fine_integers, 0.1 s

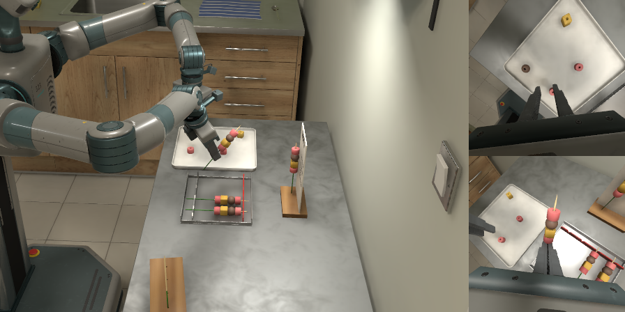R 635 -64 101, 29 37 -88, 50 -84 -19, 2. L 550 138 68, 0 -1 -100, 80 -60 0, 32. Base. Camera 695 -1573 1005, 0 86 -51, 100 2 3
63497,-6389,10083,-27044,-6848,-5529,161,55024,13834,6817,28051,14022,-16,3155,0,0,0

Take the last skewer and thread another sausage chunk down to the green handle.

63036,-9578,9290,-28794,-5026,-1777,0,54398,14439,6256,28087,14046,-61,3155,5,6,6
